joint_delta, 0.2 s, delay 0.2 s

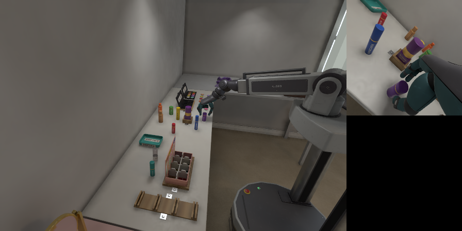R joints 34 75 37 30 -49 -54, 573 -256 837, 0 -1 -100, 100 9 0, 44, tips 15 19 122, 24 77 123, 6 77 123, -8 31 78, -18 32 70. Torso joints 670. Base. Camera 602 887 1391, 15 -88 -46, -98 -18 2

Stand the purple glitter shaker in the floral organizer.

R500500500500500500482t500508500i500488500m500490500r500500499l500500501 B500500500
